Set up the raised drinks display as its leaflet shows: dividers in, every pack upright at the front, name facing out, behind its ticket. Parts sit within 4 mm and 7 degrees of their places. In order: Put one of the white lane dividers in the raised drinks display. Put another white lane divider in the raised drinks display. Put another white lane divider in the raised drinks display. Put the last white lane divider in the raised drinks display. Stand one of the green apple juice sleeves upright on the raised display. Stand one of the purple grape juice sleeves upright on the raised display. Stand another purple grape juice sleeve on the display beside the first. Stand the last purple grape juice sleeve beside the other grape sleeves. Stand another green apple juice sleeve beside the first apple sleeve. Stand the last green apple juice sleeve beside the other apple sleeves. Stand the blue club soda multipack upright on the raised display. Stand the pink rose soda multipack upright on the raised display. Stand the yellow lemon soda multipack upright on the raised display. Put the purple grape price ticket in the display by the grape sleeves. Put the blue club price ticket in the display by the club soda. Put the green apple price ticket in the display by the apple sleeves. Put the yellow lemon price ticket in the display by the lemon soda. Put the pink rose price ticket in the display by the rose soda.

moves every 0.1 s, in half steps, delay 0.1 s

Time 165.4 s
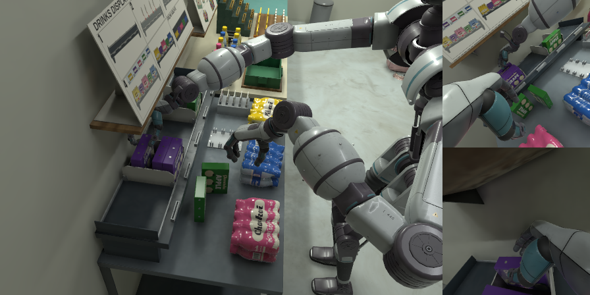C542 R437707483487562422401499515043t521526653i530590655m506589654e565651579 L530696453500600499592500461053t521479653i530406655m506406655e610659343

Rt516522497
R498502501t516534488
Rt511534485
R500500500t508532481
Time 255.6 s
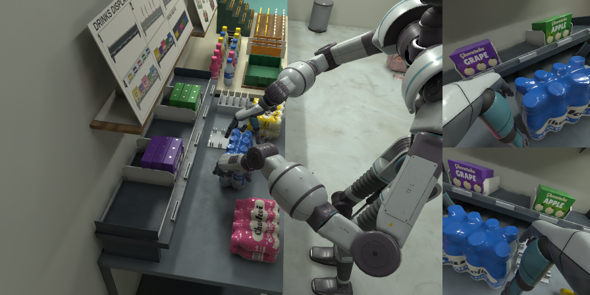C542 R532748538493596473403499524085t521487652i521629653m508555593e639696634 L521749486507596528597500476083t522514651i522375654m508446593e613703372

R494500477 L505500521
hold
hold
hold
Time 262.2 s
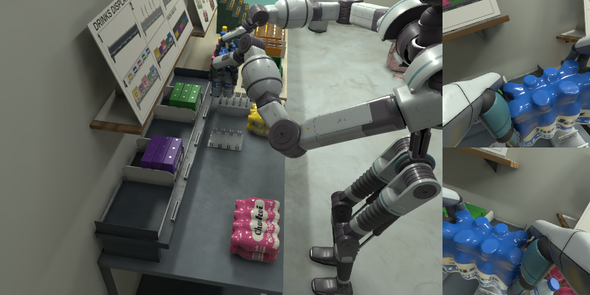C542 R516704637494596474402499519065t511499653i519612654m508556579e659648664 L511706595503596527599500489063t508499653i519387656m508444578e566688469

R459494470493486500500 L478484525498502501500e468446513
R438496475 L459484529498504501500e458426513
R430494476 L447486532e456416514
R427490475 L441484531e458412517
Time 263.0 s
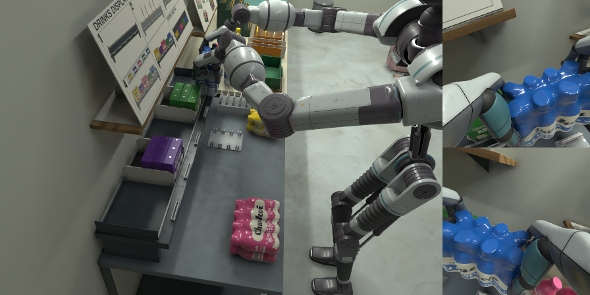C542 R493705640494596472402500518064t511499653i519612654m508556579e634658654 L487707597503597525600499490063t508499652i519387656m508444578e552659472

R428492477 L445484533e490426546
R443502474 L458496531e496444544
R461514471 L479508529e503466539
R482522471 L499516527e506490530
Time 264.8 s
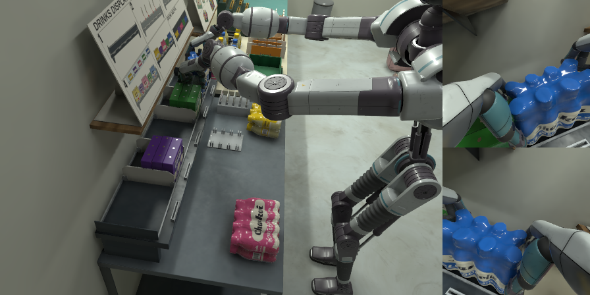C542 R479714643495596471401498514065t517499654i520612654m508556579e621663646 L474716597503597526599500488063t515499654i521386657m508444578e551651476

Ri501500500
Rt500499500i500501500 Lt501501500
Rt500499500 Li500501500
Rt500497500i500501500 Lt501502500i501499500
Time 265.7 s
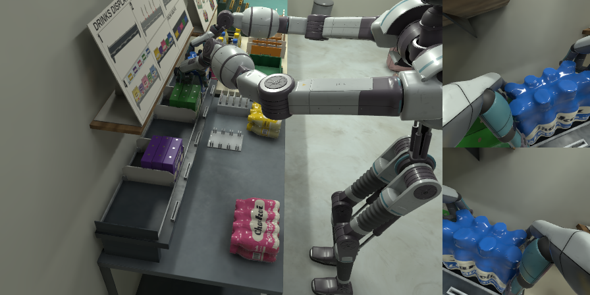C542 R479714643495596471401499514084t520488652i521628653m508556586e621663646 L475715598503596526599500488084t519513652i522371653m508446587e551651476

Rt501499500m500499506
Lt501501500m500499502
hold
Lm500500501
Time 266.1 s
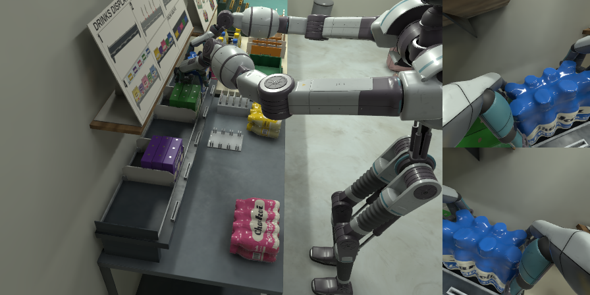C542 R479714643495596471401499513085t521486652i521630653m508554592e621663646 L475715597503596526599500488085t521514652i522371653m508446592e551651476

L500498500
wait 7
L498498501
hold
hold
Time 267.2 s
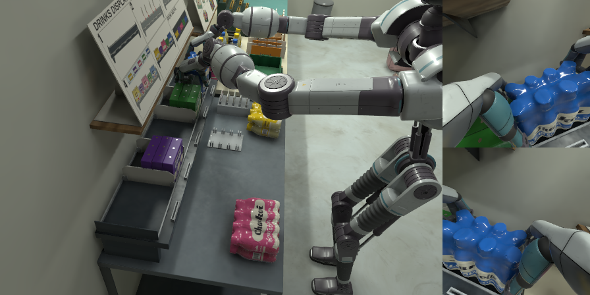C542 R479714643495596471401499513085t521486652i521630653m508554593e621663646 L474714598503597526599500488086t521514652i522371653m508446593e551651476

L500498500
hold
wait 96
R500480507 L500480493
R504458517 L499460484
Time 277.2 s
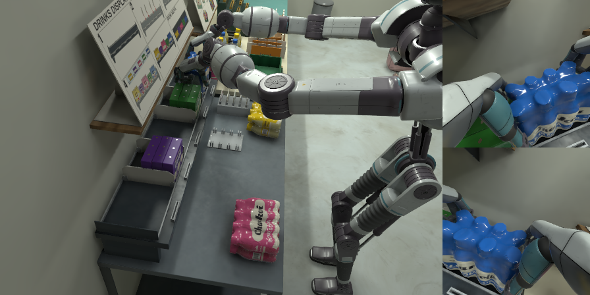C542 R479713644495596471401499513085t521486652i521630653m508554593e621662646 L474713597503597526599500488085t521514652i522371653m508446593e550651475

R514442534 L502444464e481470452
R531446542 L517446451
R562460530 L552460456
R591478508 L584476471e488498433
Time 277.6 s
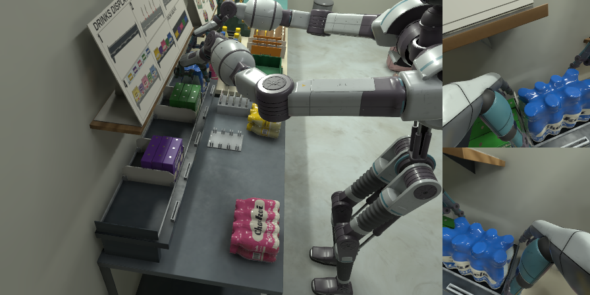C542 R486702650495596471401499514085t521486652i521630653m508554593e628658651 L479702589502596526599501488085t521514652i522370653m508446593e546646463

R610488497e613476553 L606488480e493502444
R614488492e615464549 L610486487e495502455
R612488490e613454543 L610488487e499502464
R608496481496498498500 L608494481e499504467
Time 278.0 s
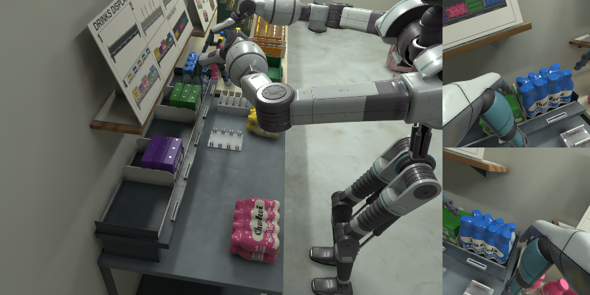C542 R510700649494596472401498514085t521486652i521630653m508554593e652651662 L502700585502596527599501488085t521514652i522370653m508446593e545647452

R592498458495498496500 L592488460499502496500e497500451
R575506433495496493500 L576482437500504493500e498498431
R548514408496496491500 L549482412500504490500e500496410
R526516394496496491500 L527482396500504490500e506492396
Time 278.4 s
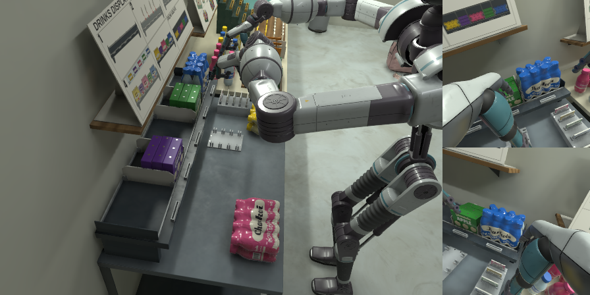C542 R526700636498595470401501512085t521486652i521630653m508554593e666643666 L518696573505596527599499486085t521514652i522370653m508446593e545646438

R519522387496496491500 L517490388500504490500e512494387
R517520388497496492500 L517494388500504490500e518494385
R520520389495496493500 L518500390500504490500e523496386
R519518391497496495500 L518500390499504491500e530496386
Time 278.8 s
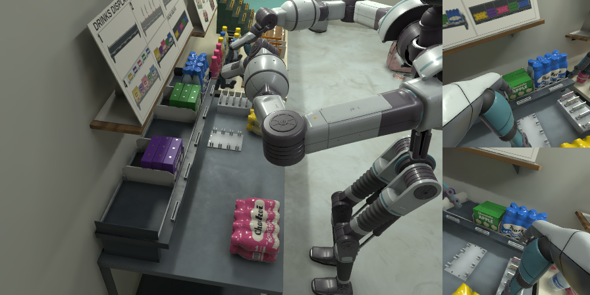C542 R530705612504595468401507509085t521486652i521630653m508554593e663647665 L522694549511595528598494484085t521514652i522370653m508446593e549645413

R521520390498496494500 L519506387499504491500e537496389
R518520390498496494500 L518508385500502493500e543494387
R518522390497496492500 L516512386500502493500e550494390
R518520390 L517512388500504493500e557494392
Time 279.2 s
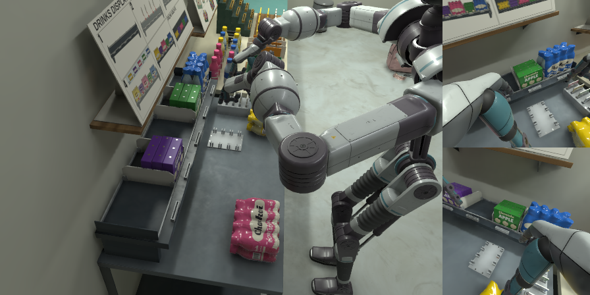C542 R535709589509594467401512507085t521486652i521630653m508554593e657654662 L527696525516595528598489482085t521514652i522370653m508446593e558645390

R519518391497498495500 L518512390500504493500e562490393
R521522390498496494500 L520516389500502493500e567490397
R519518391498496494500 L518516390500502493500e572486401
R520518389 L518518390500504493500e577484405
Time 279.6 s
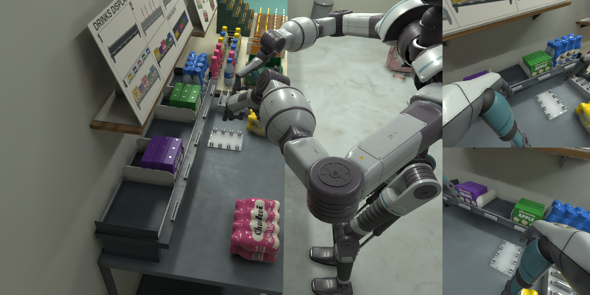C542 R539713565513593465401515505085t521486652i521630653m508554593e647664657 L531698502520594528597485480085t521514652i522370653m508446593e572642368

R520520389499498496500 L518520390500504493500e581482410
R521522390498496494500 L517520391501502494500e585480416
R519520391498496494500 L517518391501502494500
R519518391499498496500 L518522390500502493500
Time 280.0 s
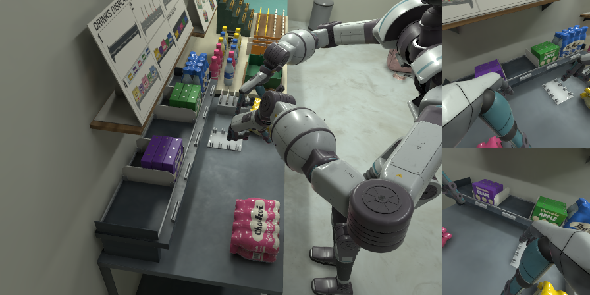C542 R543717542517592464402519503085t521486652i521630653m508554593e636675647 L535702478524593528596482478085t521514652i522370653m508446593e591638349

R520522389499498496500 L519526391500502493500
R518520390498498497500 L518524393501502494500
R519520391498496494500e444550434 L518526393501504494500
R519518391498496494500e444546430 L518528393500504493500
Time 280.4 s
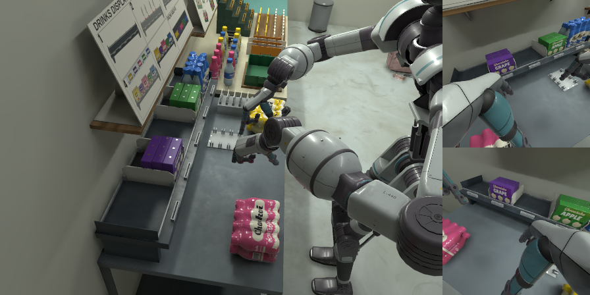C542 R548722518521591464403523501085t521486652i521630653m508554593e625687634 L539708455528592528595478476085t521514652i522370653m508446593e610634337

R519520391498498494500e446546426 L518528393500502493500
R518520390499498496500e451544419 L518530393501502494500
R520520389499496496500e454542417 L518534393501502492500
R521518390498496494500e458538415 L518534393500502493500
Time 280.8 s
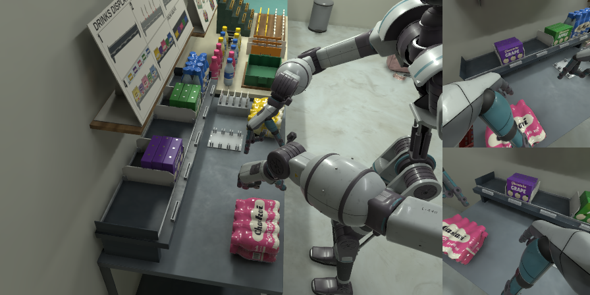C542 R552726494525589463404527498085t521486652i521630653m508554593e614696616 L543714432533590528593474474085t521514652i522370653m508446593e627628330

R521522393498498494500e462538414 L517538395500502493500
R519520394497498495500e465534415 L518538397500504493500
R517518405498496494500 L518542400501504492500
R514514419498496494500 L516544404501504492500
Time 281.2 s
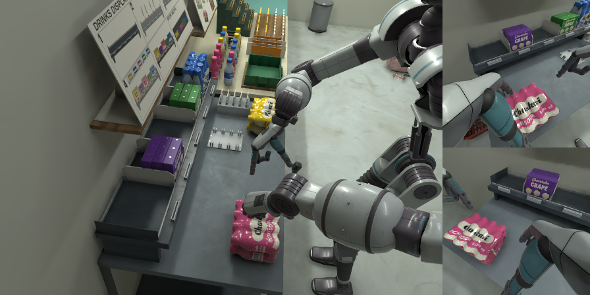C542 R556731472531587462405532496085t521486652i521630653m508554593e606704598 L547723410538588528591469472085t521514652i522370653m508446593e637624327

R510510437498498497500 L512544416
R508510455498498497500 L512540430499502496500
R504504478 L511532449499502496500
R501500494 L506524464499502496500
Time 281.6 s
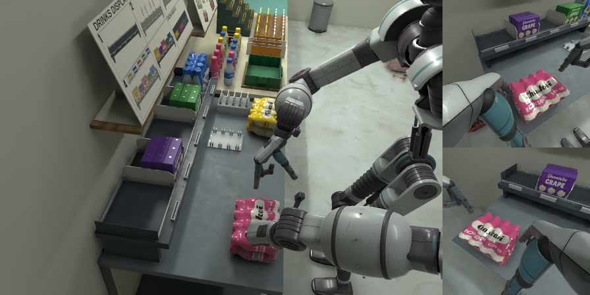C542 R558732462534586462406534494085t521486652i521630653m508554593e604706589 L550731395542586528589466470085t521514652i522370653m508446593e641623326

L503514481
hold
hold
L500498500
hold
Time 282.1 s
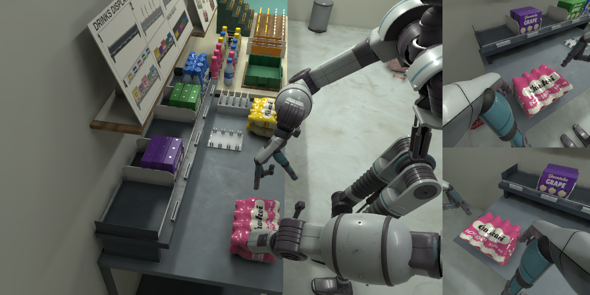C542 R558732462534586462406534494085t521486652i521630653m508554593e604706589 L550733392543586528589465470085t521514652i522370653m508446593e640623326

hold
hold
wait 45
R499520498 L497520500
R498540497500502500500 L497540500
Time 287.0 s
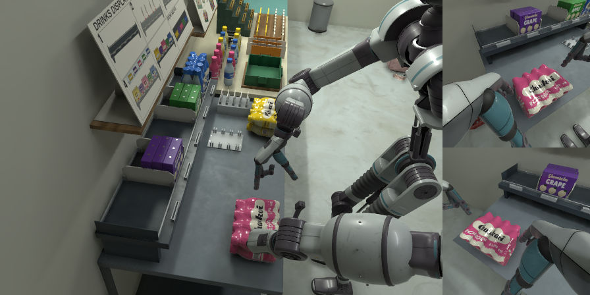C542 R558732462534586462406534494085t521486652i521630653m508554593e604707589 L550733392543586528589465470085t521514652i522370653m508446593e640624326

R498558497e516514499 L497558500
R498564497e518512502 L497564500501498502500
R500570500e523516501 L501572502
R502568499e523518498 L503568500
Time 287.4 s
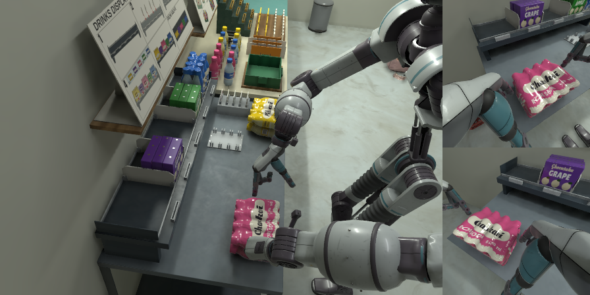C542 R558745461534586462406534494085t521486652i521630653m508554593e608710589 L550745392543586528589465470085t521514652i522370653m508446593e634628328

R501556492 L503556508
R500542483 L503540515
R499522474 L506522525
R499506467 L510508532
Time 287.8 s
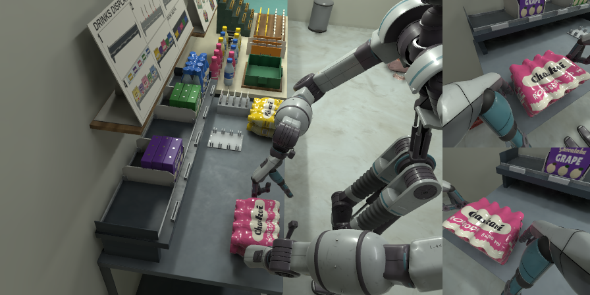C542 R558756459534586462406534495085t521486652i521630653m508554593e611713586 L550756395543586529589466470085t521514652i521370653m508446593e630632329

R501498460i503500500 L510500535
R502498457i505502500 L509502540i505499501
R492492464i506503500 L496494544i506500501
R482482474i507503500 L484486547i507500501
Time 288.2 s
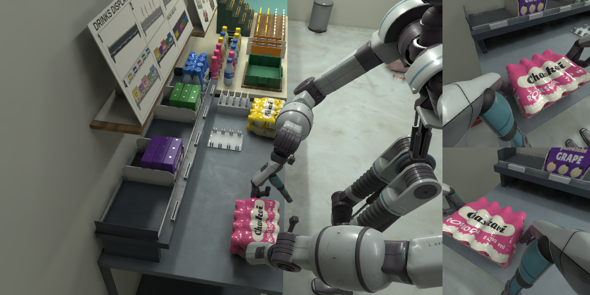C542 R557756456531587463406534502084t521486652i517627653m508554593e610714581 L551756397540587528591466476085t521514652i517371652m508446593e631632329

R473472482i508503500e471478501 L474478550i508500501
R472464488i509500501 L472468551i509501501e468504510
R474460491i510501501 L476464553i510503502e472506509
R478460493i511501501 L476464553i511505503e471508511
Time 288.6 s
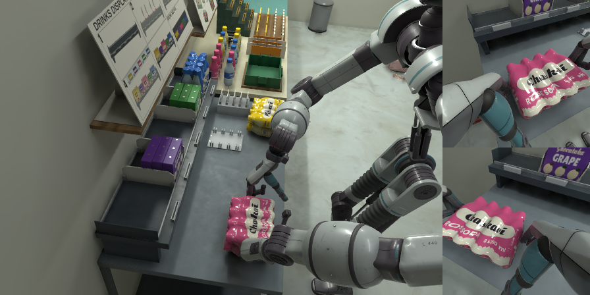C542 R551753458532587463407536504085t521486652i517630652m508554593e606711582 L545753400541587528591463479087t521514652i517367650m508446593e627632330

R475462493i512501501 L478468552i512508504
R474468494i513501501 L475472552i513510505
R472470495i514502501 L473474553i513511505
R474466494 L478474552i514513506
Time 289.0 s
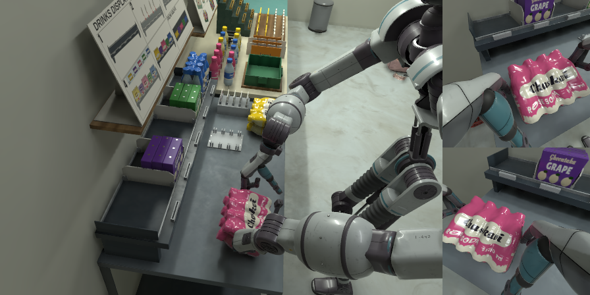C542 R545748462532587463407536504084t521486652i517628653m508554593e603708584 L539748404541587528591463480087t521514652i517367650m508446593e623633331

R492462489i515503501 L496470547i514515506
R513460481i516500502 L517466542i515516506
R534462472i518497503 L535468536i515515505
R542466466i518494504 L543472534i516513504
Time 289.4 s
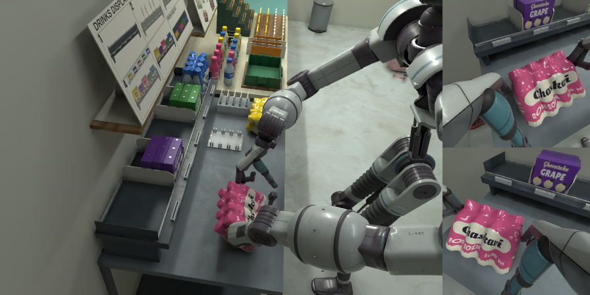C542 R543743464532587463407536504088t521486652i517635650m508554593e602706586 L538743407541587528591464480083t521514652i518376654m508446593e625631330

R545474464i519492505 L546478531i516510504
R547480462i520489506e500502503 L546484531i517508503
R548486464i521486507e502502503 L546492531
R550492463i521483508e507506503 L548500530i518502502
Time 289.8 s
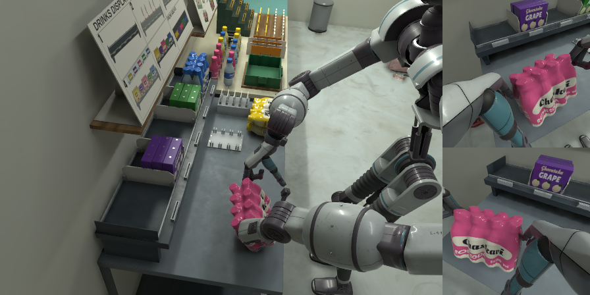C542 R551740463530588463406535506090t521486652i517639648m508554593e604708587 L546739406540588527591465479077t521514652i519387656m508446593e632628328

R551498462i522482508 L549504529i518497501
R551502462i522480509 L548508527i519491500
R548500467i522477509 L543510519i514493499
R535506488i509485504 L533508494i494488497
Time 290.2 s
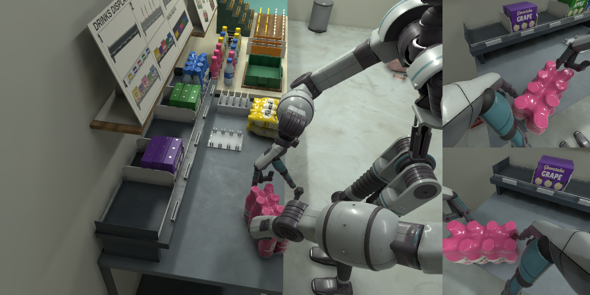C542 R561740459531587461406534500083t521486652i536624656m508554593e607710586 L555740410541587528590466473078t521514652i537385657m508446593e636627327

R522502504i503494501 L518502490i489487497
R514502512i501499500 L505502487i487489497
R504500524i497503499 L495500479t501498501
R500500532i495509498 L491498470i495499499
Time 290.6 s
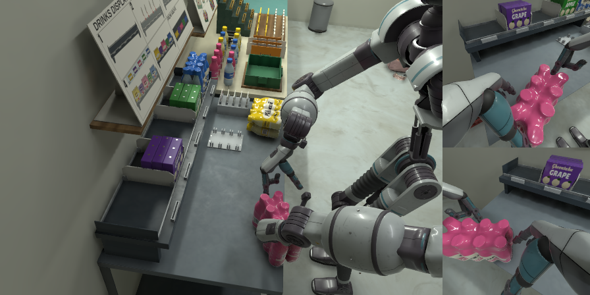C542 R565741460533586462406534496077t521486652i539613658m508554593e609711589 L559741407542586528589466470086t521514652i526371653m508446593e638626327

R499500537i489515496 L489498464i497500499
R501500540i489514496e510486539 L493498461
R503498542 L493498459t500501500
R503498539i493504498 L494498460
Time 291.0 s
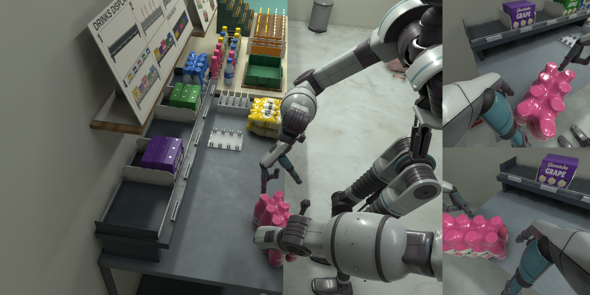C542 R565741468533586462406534495084t521486652i527627654m508554593e612708598 L557741399542586529589466470082t522513652i522375654m508446593e640624326

R504500524 L497500475
Ri497502499
R498500501
hold
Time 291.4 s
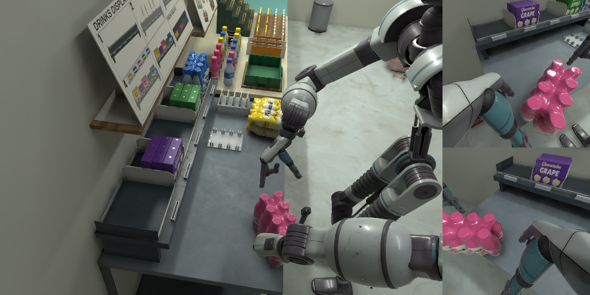C542 R565740472533586462406534495085t521487652i522629653m508554593e613708600 L556741395542586529589466470083t522514652i522376654m508446593e641624326

hold
hold
hold
hold
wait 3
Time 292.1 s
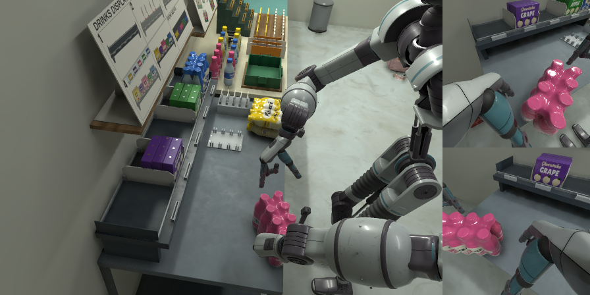C542 R565740472533586462406534495085t521487652i522629653m508554593e613708600 L556741395542586528589466470083t522514652i522376654m508446593e641624326

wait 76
R494502492501496504500 L504504499498494504500
R489506484501494509500 L512508499497488507500
R485508479504492512500 L519510499496482512500
R481510477503490515500 L520510498494476516500
